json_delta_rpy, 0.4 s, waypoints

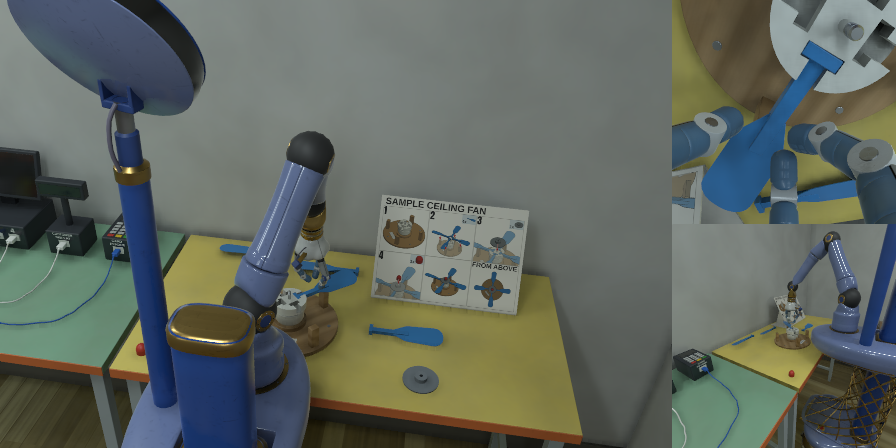R 452 -63 130, 8 -3 -100, 71 71 4, 24, tips 0 -37 146, 10 6 147, -10 6 147. Base. Camera -931 -302 1210, 83 11 -54, 16 -99 4

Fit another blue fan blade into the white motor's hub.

{"arm": {"position": {"x": -11.4, "y": -100.5, "z": 23.3}, "rotation": {"roll": -1.1, "pitch": -17.3, "yaw": -16.3}, "thumb": {"thumb_x": 0.0, "thumb_y": -0.5, "thumb_z": 0.0}, "index": {"index_x": 0.6, "index_y": 0.5, "index_z": 0.1}, "middle": {"middle_x": 0.3, "middle_y": 0.5, "middle_z": 0.0}}, "base": {"forward": 0.1, "left": -0.1, "turn_left": 0.0}}
